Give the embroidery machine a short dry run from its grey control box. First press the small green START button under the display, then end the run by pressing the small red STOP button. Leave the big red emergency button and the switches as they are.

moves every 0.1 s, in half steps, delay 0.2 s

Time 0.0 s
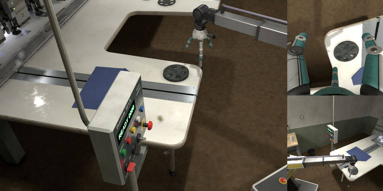C540 R560739635500600500411500454142t500418647i571541647m429541647e578678617

hold
Rt500508503i497498502m503498502
Rt500537510i482491507m517490507
Rt500569507i462482510m536479510
Rt500592490i451476507m547472508
Rt500581476i456478503m542475503
Rt500548478
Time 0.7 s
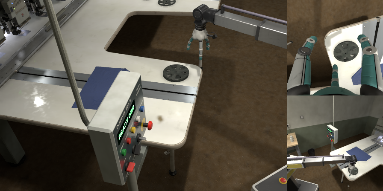C540 R560739635500600500411500454085t500465657i549531655m450529655e578678617

Ri493497500m509494499
Rt500505496i496498498m503498498
Rt500493505i496496491m509495491
Rt500482510i495494474m506497474
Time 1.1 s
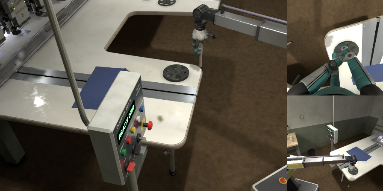C540 R560739635500600500411500454032t500529634i517514656m482510656e578678617

Rt500478511i501496458m500501458
Rt500479508i506500462m496503464
Rt500483507i505503474m495505477
Rt500491504i502503491m499503488
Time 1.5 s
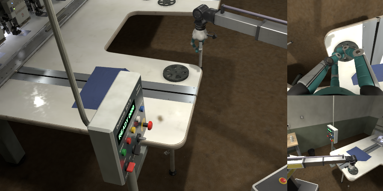C540 R560739635500600500411500454016t500518639i514506628m487505628e578678617

Rt500495502i502502497m497502495
Ri501501498
R499500490501502501500
R496500474504504504500
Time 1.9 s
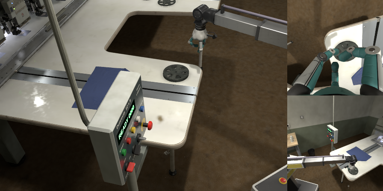C540 R560739635500600500411500454010t500503646i516509610m485509609e578678617

R494498452508506509500t500499500
R491498433511508512500
R488496412512510516500
R483494397513514520500
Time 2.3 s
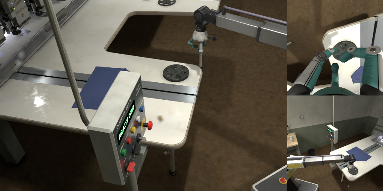C540 R559739628496600504410498457010t500500647i516510608m484509609e581678605

R483492389513514520500
R482490387510514520500
R480490389509514522500
R480488389507514520500
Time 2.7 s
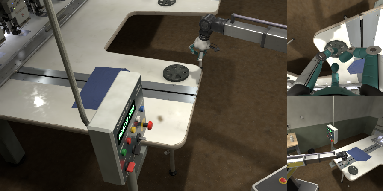C540 R555738606483597515407489465009t500500647i516510608m484509609e586678579

R479488387505514517500
R477490388502514514500
R476492390499514514500
R476492390499512514500
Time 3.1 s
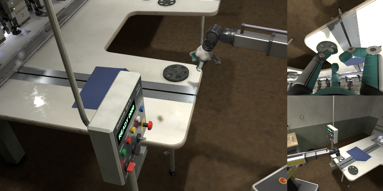C540 R550735583472593522406478474009t500500647i516510608m484509609e589678554

R476492390498512513500
R476494390497512511500
R474494391495512510500
R474494391494512511500
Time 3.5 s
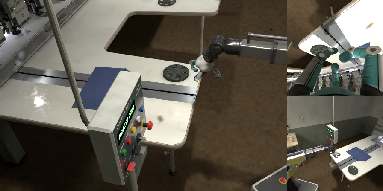C540 R544733559466591525406469484009t500500647i516510608m484509609e589678532

R472494391494512511500
R472494391494512511500
R470494392494512511500
R470494392494512511500
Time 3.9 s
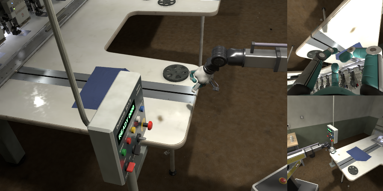C540 R538732536461589525408461493009t500500647i516510608m484509609e586678512

R467492392495512512500
R467490392495512512500
R467488392495512515500
R466486393493510517500
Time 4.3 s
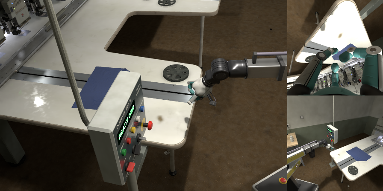C540 R531731512456586526412453503009t500500647i516510608m484509609e583678493

R464486395495510518500
R462484395495510518500
R460480396495510518500
R459478397493510519500
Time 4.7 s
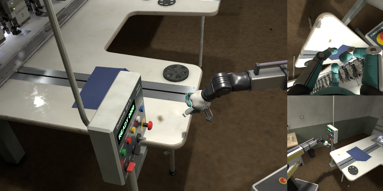C540 R523728490448581527419443512009t500500647i516510608m484509609e580678473

R457476399495510521500
R457476399496508522500
R456474400495508524500
R453472403493508525500
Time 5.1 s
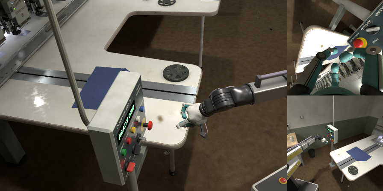C540 R513723468439574529429433520010t500500647i516510608m484509609e575678453

R450470405493506525500
R448468407493506525500
R445464409492506526500
R441464411492506526500
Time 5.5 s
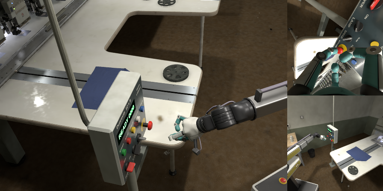C540 R502717447428563530443422527010t500500647i516510608m484509609e570678435

R442464421492504524500
R447466432493502522500
R456470445493502519500
R461474457495502515500
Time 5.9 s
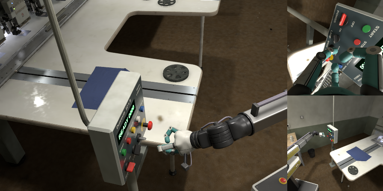C540 R489709429419551529459415534010t500500647i516510608m484509609e562678420

R470480470497500511500
R481486482497500508500
R492492491
R497496497
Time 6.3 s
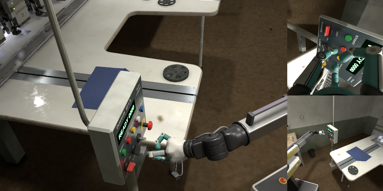C540 R481704421414543529469412537010t500500647i516510608m484509609e557678413

hold
hold
R489498499500500500500
R477496499501500501500
R465494500
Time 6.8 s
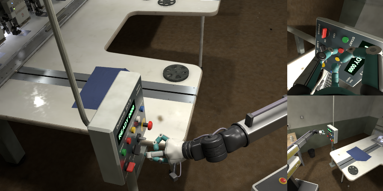C540 R481704420414542529470412537010t500500647i516510608m484509609e556678413

R459492499500500503500
R455494501501500504500
R456496502
R463496504
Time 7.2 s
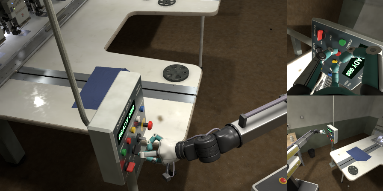C540 R473702420413540529471412537010t500500647i516510608m484509609e548678412

R470496506
R475498509
R478500509
R481500506
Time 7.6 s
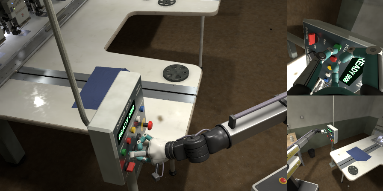C540 R465702421413539529472411536010t500500647i516510608m484509609e542678413

R481498506
R478500506
R476500506
hold
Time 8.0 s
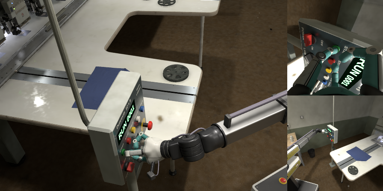C540 R463702422413539529472411536010t500499647i516510608m484509609e540678414

R476500506t500502500
hold
hold
R474500507
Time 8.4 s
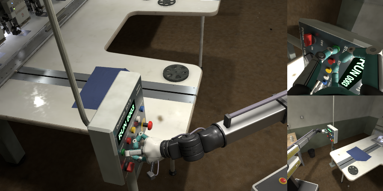C540 R463702422413540529472411537010t500499647i516510608m484509609e539678414

Rt500503500
hold
Rt500503499
hold
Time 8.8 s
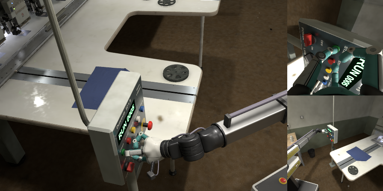C540 R463702422413540529472411537010t500499647i516510608m484509609e540678414

R477500507
R487500504
R499500501t500503499
R511500501
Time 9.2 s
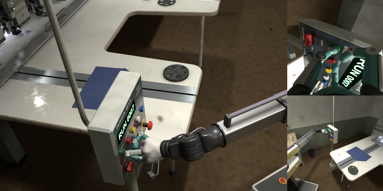C540 R463702422413540529472411536010t500500647i516510608m484509609e540678414

R524498505
R532498517
R534498523t500499501
R528498534t500498501
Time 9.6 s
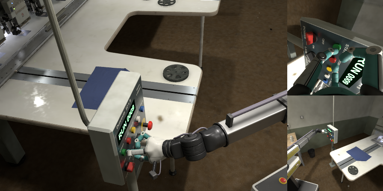C540 R466702423413539529472411536011t500502646i516510608m484509609e544678416

R516500542
R501500540
R490500533
R480500523
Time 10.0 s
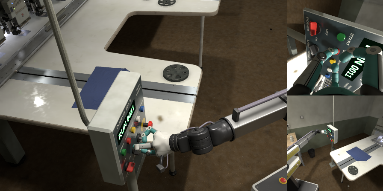C540 R471702430413539529472411536010t500501647i516510608m484509609e548678422

R479500516
R480500510
R481500509
R481500509
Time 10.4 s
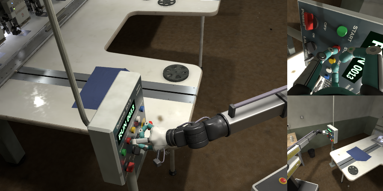C540 R467702434413539529472411536010t500500647i516510608m484509609e545678425

R480500507
R478500509
R478500509
hold
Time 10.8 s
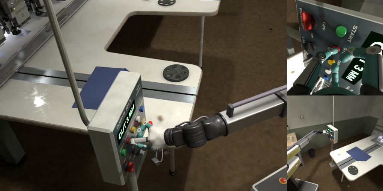C540 R467702435413539529472411536010t500499647i516510608m484509609e544678425

hold
R491500505
R508500500
R536500492t500501500
R563498478
R585498469
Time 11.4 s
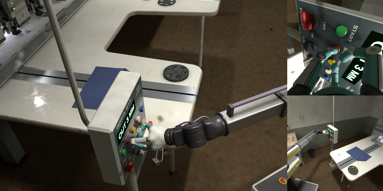C540 R468702435413539529472411536010t500500647i516510608m484509609e548678425

R597500464
R594500469
R581500473
R559500482
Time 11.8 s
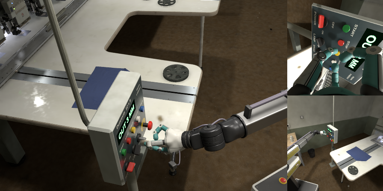C540 R486702428413539529472411536010t500500647i516510608m484509609e566678420

R536500489
R516500497
R504500502
hold
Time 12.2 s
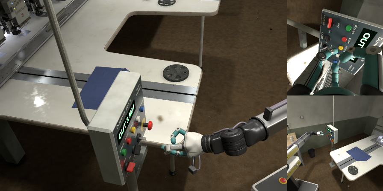C540 R497702424413539529472411536010t500500647i516510608m484509609e574678418

hold
R500500500t500499500
Rt500488504i503502511m497502511
Rt500462509i517510531m483510531
Rt500440506i540523538m460524538
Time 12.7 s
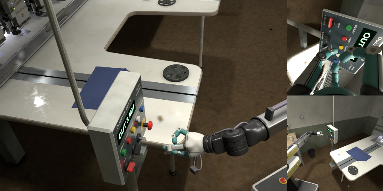C540 R498702425413539529472411536010t500500647i516510608m484509609e574678418

Rt500434497i549528527m451529527
Ri537521510m463521510
Rt500473492i522512499m478512499
hold
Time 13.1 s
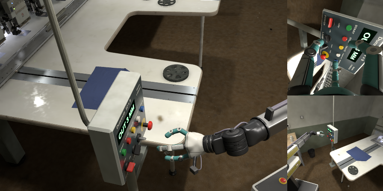C540 R498702425413539529472411536116t500436653i557533648m443533649e574678418

hold
hold
hold
hold
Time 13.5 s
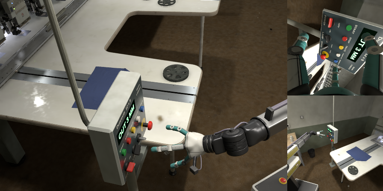C540 R497702425413539529472411536142t500418647i571541646m429541647e574678418

hold
hold
hold
hold
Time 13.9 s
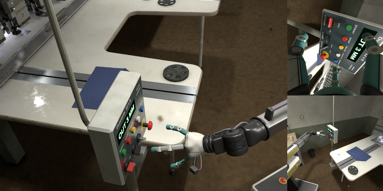C540 R497702425413539529472411536142t500418647i571541646m429541647e574678418

hold
hold
hold
hold
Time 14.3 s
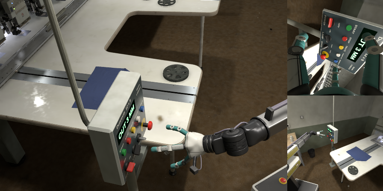C540 R497702425413539529472411536142t500418647i571541646m429541647e574678418

done
